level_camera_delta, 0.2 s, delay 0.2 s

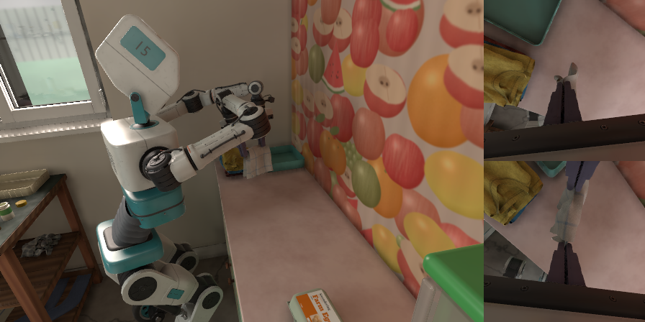R -29 501 1142, 22 97 5, 72 -13 -68, 2. L 56 498 1231, 4 99 -13, 72 -12 -68, 2. Base. Camera 701, -3 43 90, 100 8 0

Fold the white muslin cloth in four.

R526495508498482492502 L510496520499481491498 B500500500
